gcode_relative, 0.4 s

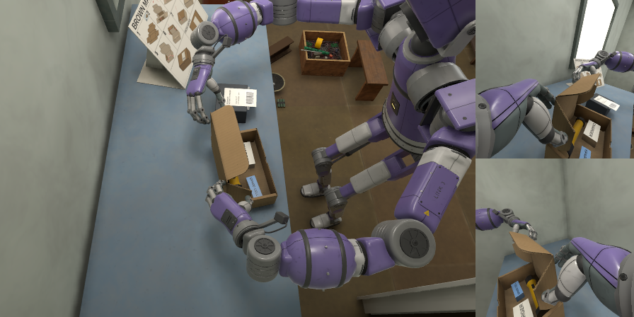R 598 -53 194, -34 60 -72, 75 64 18, 61, tips 15 9 125, 21 84 126, 4 85 126, -13 85 122. L 587 203 195, -29 -63 -72, -80 57 -18, 60, tips 15 -9 124, 21 -84 125, 4 -84 125, -12 -85 122. Base. Camera 660 484 948, -12 -44 -89, -98 19 4

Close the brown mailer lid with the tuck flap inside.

T1 G91 G1 X-14.0 Y25.2 Z-7.0 A0.0 B0.0 C1.6 S60.8
T2 G91 G1 X-12.6 Y-26.2 Z-7.1 A-0.2 B0.1 C-1.8 S60.0
